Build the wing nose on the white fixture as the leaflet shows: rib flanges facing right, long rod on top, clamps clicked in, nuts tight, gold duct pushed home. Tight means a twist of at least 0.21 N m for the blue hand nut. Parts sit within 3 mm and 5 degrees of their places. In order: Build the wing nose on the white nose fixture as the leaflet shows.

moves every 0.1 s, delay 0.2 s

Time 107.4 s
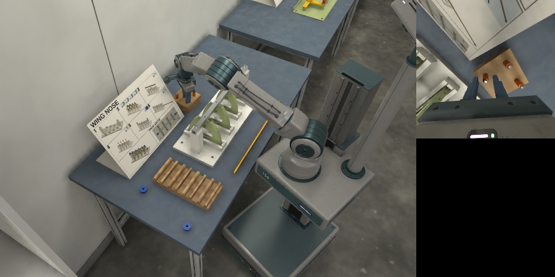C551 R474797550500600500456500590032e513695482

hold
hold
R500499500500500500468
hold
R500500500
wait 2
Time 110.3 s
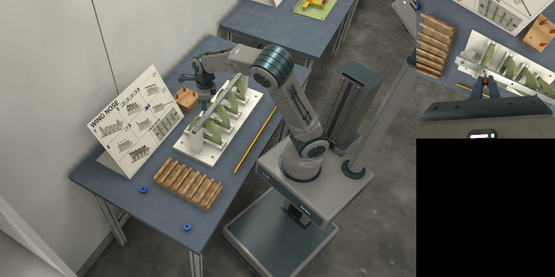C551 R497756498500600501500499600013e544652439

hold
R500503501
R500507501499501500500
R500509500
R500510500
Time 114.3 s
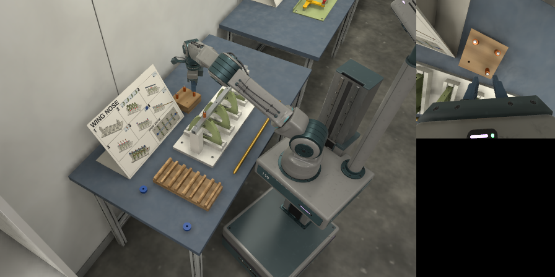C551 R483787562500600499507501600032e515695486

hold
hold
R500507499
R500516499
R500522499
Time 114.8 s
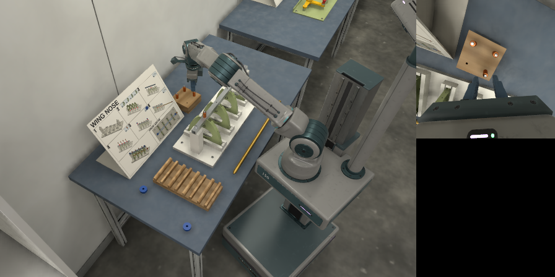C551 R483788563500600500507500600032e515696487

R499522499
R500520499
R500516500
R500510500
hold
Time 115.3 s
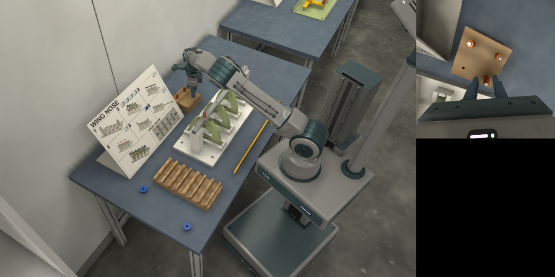C551 R483798562500600500507500600032e514701489

hold
R500499500500500500468
hold
hold
hold
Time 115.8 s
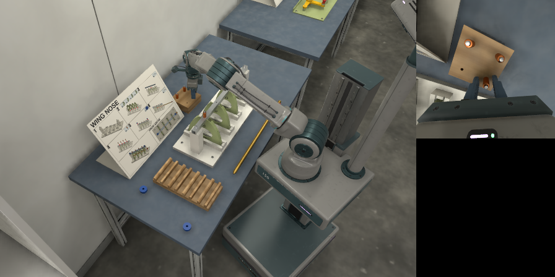C551 R482800562500600500507500600015e513702489

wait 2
R500497500
R500492500
R501481500
R503470499e502486493
R511460500
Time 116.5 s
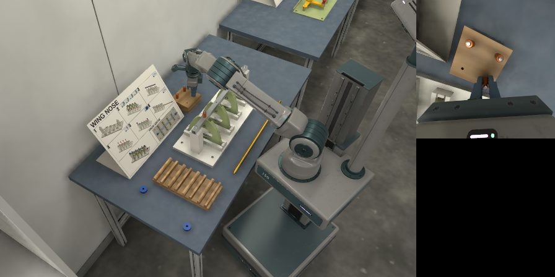C551 R482798562500600500507500600013e514701489

R521455499500500499500
R535453500500499499500
R546455500500498499500
R552457500
R555460500500498500500
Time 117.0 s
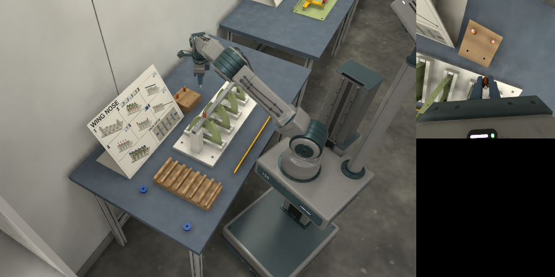C551 R493776562500600500506500600013e519688485

R557464500500498499500
R558469500499498499500e525473494
R554479500499498499500
R546490500500498499500
R531499500
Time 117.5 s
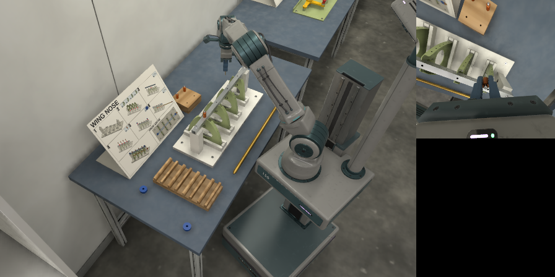C551 R523757562500600500502500600013e533669480

R516504500
R505504500
hold
hold
R500503500
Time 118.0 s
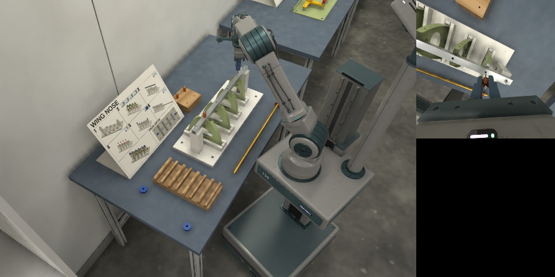C551 R534757562501600501501499600013e539665481

R500507500499499500500
R500510500
R500510500
R500511500
R500513500
R500515500
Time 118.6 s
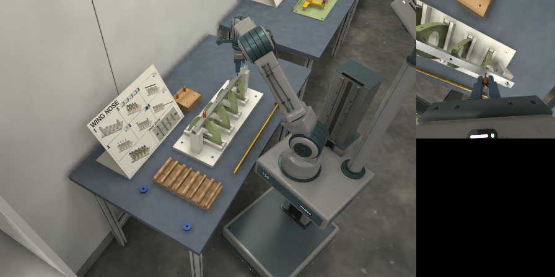C551 R534761562501600500500500600013e538666482

R500516499
R500516499
R500518499
R500513499
R500508499
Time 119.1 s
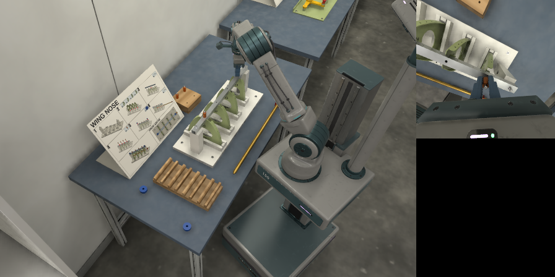C551 R534767562501600500500500600013e537668484

hold
hold
R500504499500500500519
R500500499
hold
R500498500
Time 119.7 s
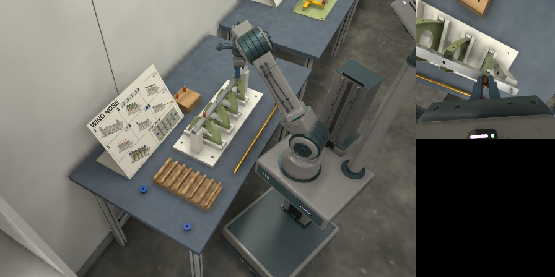C551 R534768562500600500500500600027e537668484

hold
R500498500
R500494500
R500488500
R500478500e502495493
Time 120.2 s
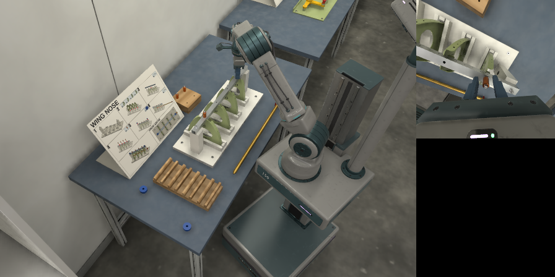C551 R534768562500600500500500600032e537668484

R498471500
R490475501500501500500
R480486502
R463498505499501500500
R449507507500501500500
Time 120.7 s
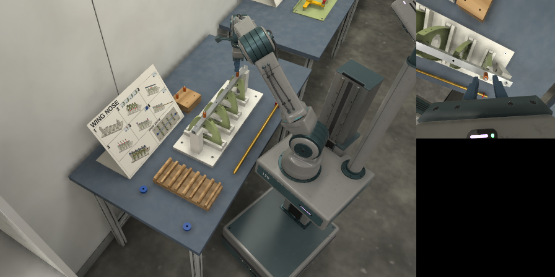C551 R531756563500600500501500600032e538665481

R443518508500502500500
R441527508
R443533508500502501500
R444536507
R445538507e475546514
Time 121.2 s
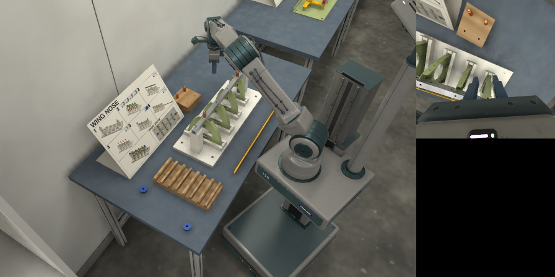C551 R504764566501600500503500600032e528677485

R446538507501502501500
R449536507
R457530506
R471520505500501501500
R484511503
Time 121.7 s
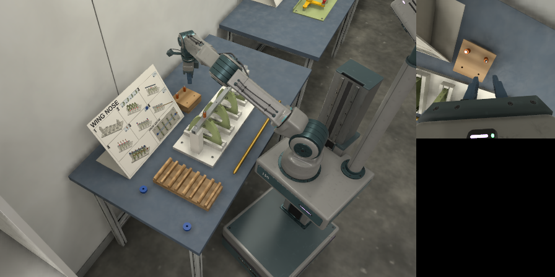C551 R476783569501600500506500600032e516701493

hold
hold
R500500500
R500500500
R500501500
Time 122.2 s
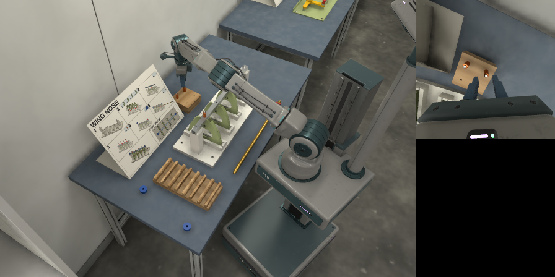C551 R470788570500600500507500600032e515711497

R501507501
R501515501
R500521501
R500522500
R500520500
R500517500
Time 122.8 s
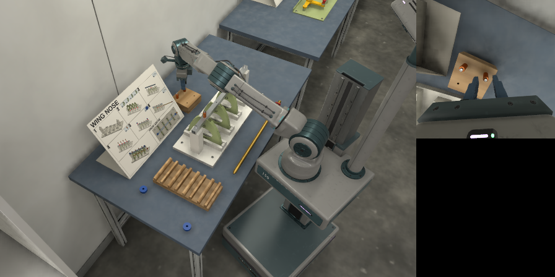C551 R470794571500600500507500600032e515713498

R500510500
R500503500
hold
R500500500500500500468
hold
hold
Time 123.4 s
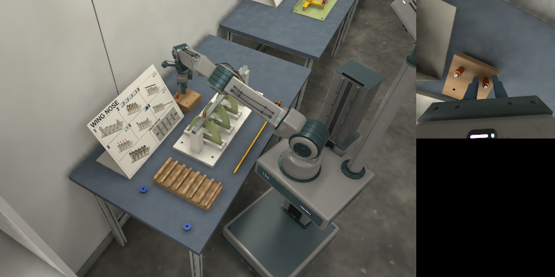C551 R470800571500600500507500600032e514717499

hold
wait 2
R500497499
R500493499
R500483500
R502473499
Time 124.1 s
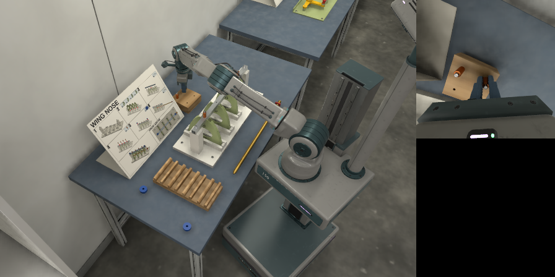C551 R470799571500600500507500600013e514717498

R508463496
R515456491e501464483
R526454485500499499500e503453474
R535456479500498499500e508446469
R542459475
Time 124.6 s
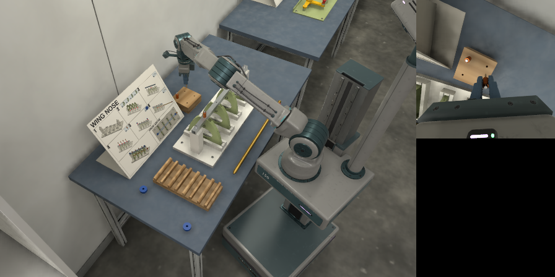C551 R474782568499600500507500600013e515705494

R545461474500499499500
R545462473500498499500
R547465472
R550472471499498499500
R550480471499498498500e527465472
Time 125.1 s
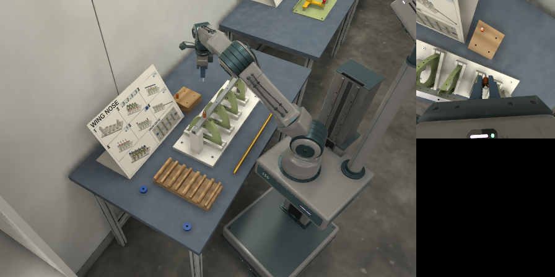C551 R497761555500600501503499600013e523677478

R545490474e524473476
R537499478500499499500e520480482
R525506486
R513509493500499499500
R504507497
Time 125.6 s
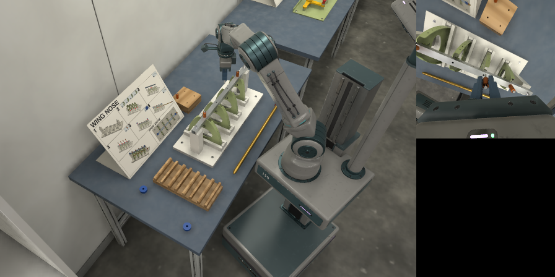C551 R520755542501600501501499600013e537659465

hold
hold
hold
R499503500
R499507500499500500500
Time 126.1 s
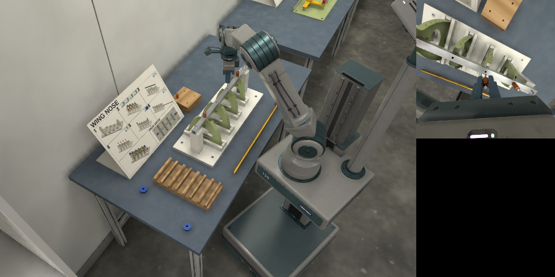C551 R522757541502600501500499600013e538658464

R500510500
R500510501
R500511500
R500513500
R500515500
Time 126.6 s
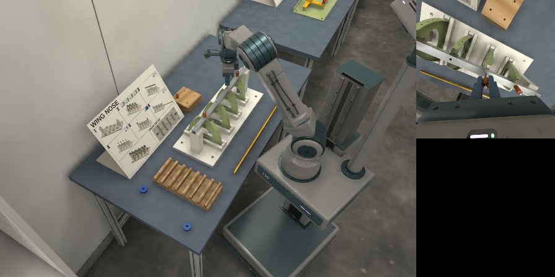C551 R521761541502600500500500600013e537660465

R500515500
R500515500
R500517499
R500513499
hold
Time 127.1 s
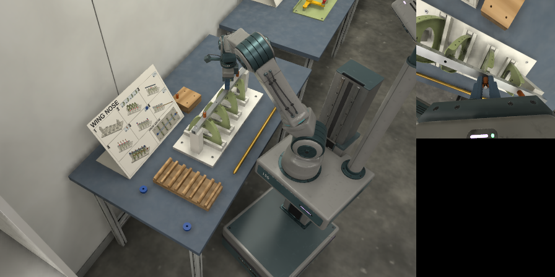C551 R521767541501600500500500600013e535662468

hold
R500503500500500500519
R500500500
hold
R500497500
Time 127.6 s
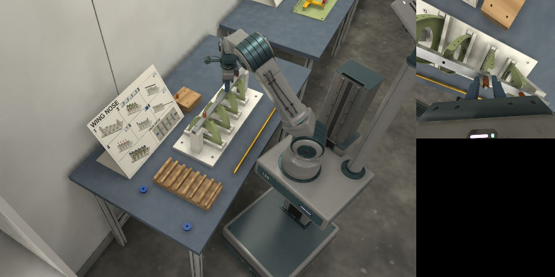C551 R521769541501600500500500600032e535662468

hold
R499498500
R500495500
R500489500
R500479500
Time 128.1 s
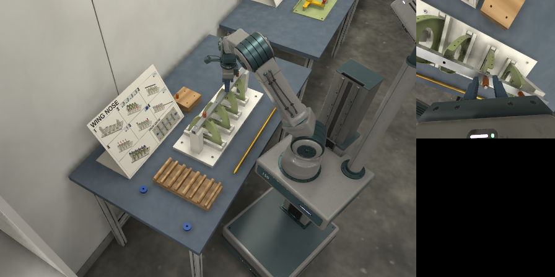C551 R521768541501600500500500600032e535662468

R499471500
R492475502499498500500
R482486505498495501500
R466498510498490503500e487512511
R454505514498486504500e481520517
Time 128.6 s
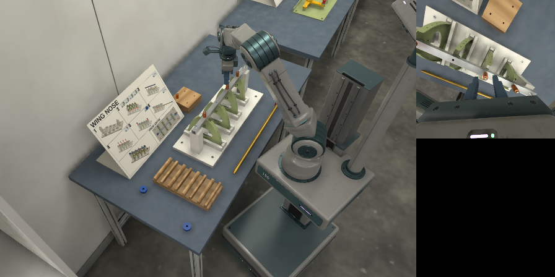C551 R519756541501600500498500600032e538659465

R447516516497484505500e478527524
R444525517497483506500
R445532517498483506500
R447536515499484507500
R448538515499485507500
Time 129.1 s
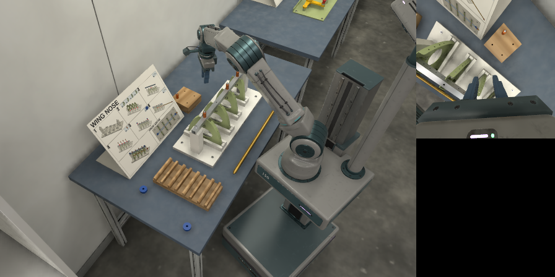C551 R493763549494600494471504596032e529670475

R449538516499485507500
R452536514499486506500
R459531512500488506500
R472520508501492505500
R486510505501496503500
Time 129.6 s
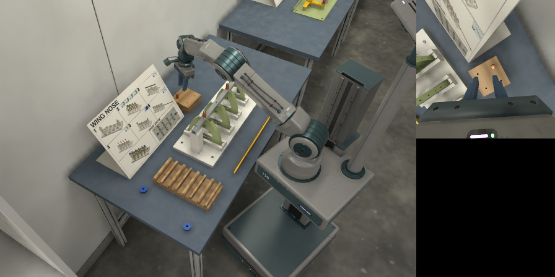C551 R467783556486598488446502584032e520693491

R495503502
hold
hold
hold
R500508499
R500517499
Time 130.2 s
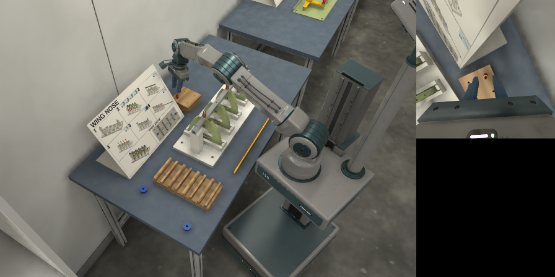C551 R462787558483598488442500581032e518701496

R500522500
R500522500e495513503
R500520500e495512502
R500517500e497510503
R500510500e498506501
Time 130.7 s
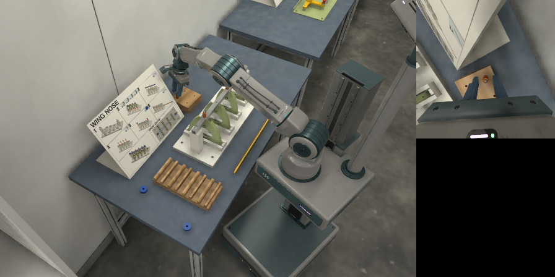C551 R462795558483598488442500581032e517705497

hold
hold
R500499500499500500468
hold
hold
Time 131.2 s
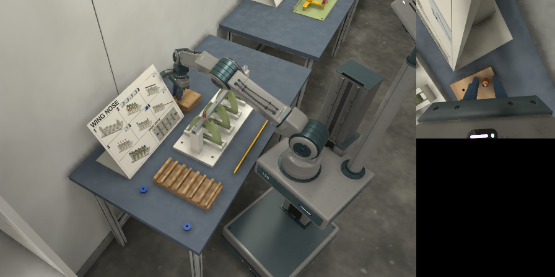C551 R461800558483598488442500581032e516708497

hold
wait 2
R500496500
R501491500
R501477499
R502463498
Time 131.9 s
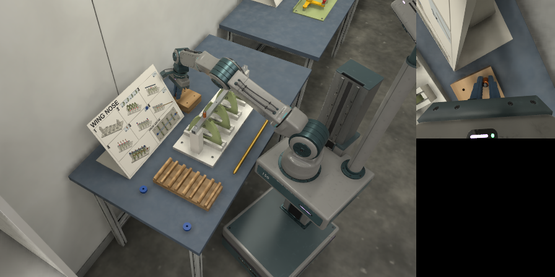C551 R461799558483598487442500581012e516708497

R506450495501502500500
R513444490500505500500
R521444482500508499500
R529449476500511499500e515447465
R535456470500513499500e518447459
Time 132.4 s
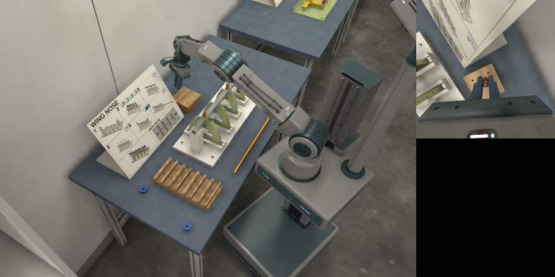C551 R464779556482598489445500583012e520694492

R540464466500515499500
R545476463500517499500
R547487461500518499500
R548495460499518499500
R547499461499518499500
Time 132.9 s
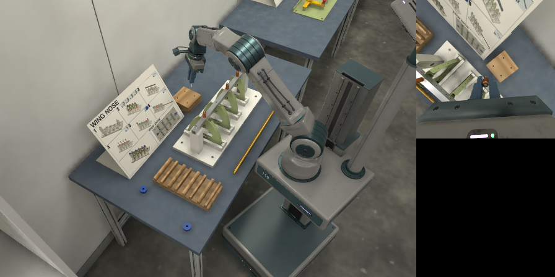C551 R483758540481598494467499594012e531666472

R542501466499516499500
R534501472500513499500
R522501482500508500500
R511501491500504500500
R504501497
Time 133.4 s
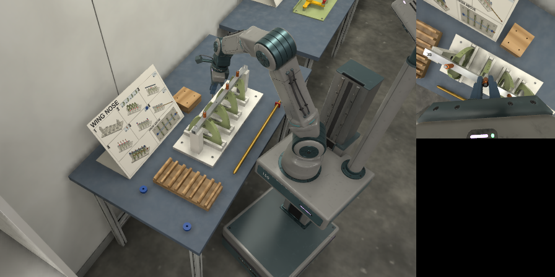C551 R506756522480598499496500600012e550650456

hold
hold
R500503500
R499507500499500499500
R499509500
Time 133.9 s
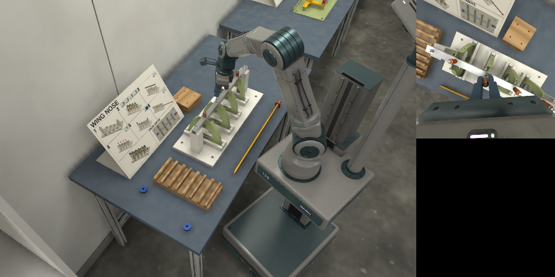C551 R509757519480598500500500600012e553649455

R500509500
R500511499e492504501
R500513499e491505501
R500515500
R501516500
